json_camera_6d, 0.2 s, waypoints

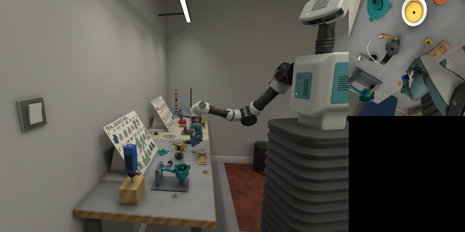R 109 159 1155, -10 54 -83, 4 84 54, 7, tips 17 31 107, 18 61 109, 6 44 66, -10 41 59, -21 41 53. Base. Camera 1300, -2 -98 -21
{"arm": {"position": [0.109, 0.159, 1.155], "rotation": [-0.995, -0.022, 0.101, 0.036, 0.839, 0.542], "gripper": 0.007, "thumb": [0.017, 0.031, 0.107], "index": [0.018, 0.061, 0.109], "middle": [0.006, 0.044, 0.066], "ring": [-0.010, 0.041, 0.059], "little": [-0.021, 0.041, 0.053]}, "base": [0.000, 0.000, 0.000]}

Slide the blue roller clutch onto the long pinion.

{"arm": {"position": [0.087, 0.175, 1.108], "rotation": [-0.989, 0.047, 0.140, 0.100, 0.909, 0.405], "gripper": 0.003, "thumb": [0.017, 0.033, 0.105], "index": [0.019, 0.056, 0.106], "middle": [0.006, 0.044, 0.066], "ring": [-0.010, 0.042, 0.059], "little": [-0.021, 0.041, 0.053]}, "base": [0.000, 0.000, 0.000]}
